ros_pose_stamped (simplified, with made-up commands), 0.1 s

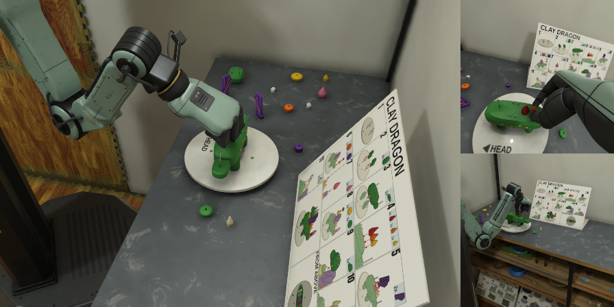R 470 -353 126, 26 23 -94, 66 -75 0, 2, tips 20 40 148, 22 69 150, 8 54 76, -13 52 67. Base. Camera 251 -992 715, 24 68 -69, 94 -34 -1
pose: {position: {x: 0.4700, y: -0.3528, z: 0.1259}, orientation: {x: -0.922, y: -0.346, z: -0.162, w: 0.061}}
gripper: {position: 0.0016}
thumb: {thumb_x: 0.0199, thumb_y: 0.0403, thumb_z: 0.1481}
index: {index_x: 0.0221, index_y: 0.0686, index_z: 0.1500}
middle: {middle_x: 0.0084, middle_y: 0.0535, middle_z: 0.0761}
ring: {ring_x: -0.0135, ring_y: 0.0518, ring_z: 0.0671}
base: {forward: 0.0000, left: 0.0000, turn_left: 0.000}

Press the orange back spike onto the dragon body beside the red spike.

pose: {position: {x: 0.4700, y: -0.3528, z: 0.1215}, orientation: {x: -0.921, y: -0.348, z: -0.163, w: 0.062}}
gripper: {position: 0.0000}
thumb: {thumb_x: 0.0216, thumb_y: 0.0514, thumb_z: 0.1450}
index: {index_x: 0.0236, index_y: 0.0577, index_z: 0.1465}
middle: {middle_x: 0.0083, middle_y: 0.0531, middle_z: 0.0764}
